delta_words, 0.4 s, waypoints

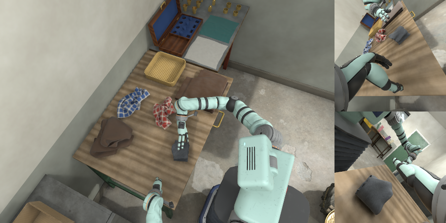R 18 1259 542, -5 94 -35, -14 -35 -93, 25, tips 46 87 62, 22 120 81, 3 130 85. L -104 1256 270, 0 100 0, 2 0 -100, 58, tips 13 -4 105, 17 -75 106, 4 -75 105. Base. Camera 2148, -4 86 50, 100 5 0

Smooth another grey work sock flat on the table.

R left 11 down 54 near 2 ccw 1 open 1t500500500i500500500m500501499 L right 0 close 1t500500500i500500500m500500500
